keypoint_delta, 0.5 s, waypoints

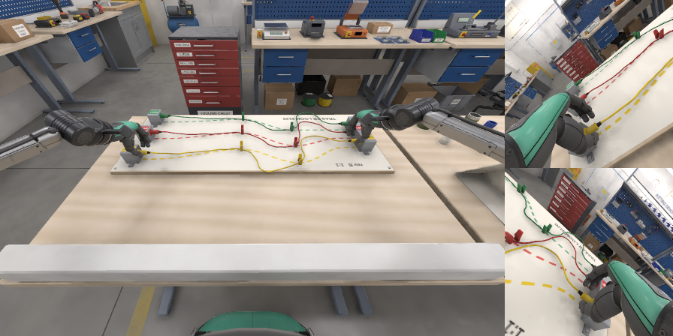R 358 405 532, 1 98 18, -13 -18 98, 26, tips 14 26 124, 23 67 125, 6 68 125, -10 41 65, -21 39 59. L -361 405 468, 1 99 17, -5 17 -98, 26, tips 15 -26 124, 24 -67 125, 6 -67 125, -10 -40 63, -22 -40 57. Base. Head 0 42. Camera 470, 0 73 69, 100 0 0

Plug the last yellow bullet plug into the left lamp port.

R500394466500500504501502495t500502500i500500500m500499500r500499501l500500501 L499395466500498504500500495t500499500i500501500m500501500r500500503l500500501 B500500500
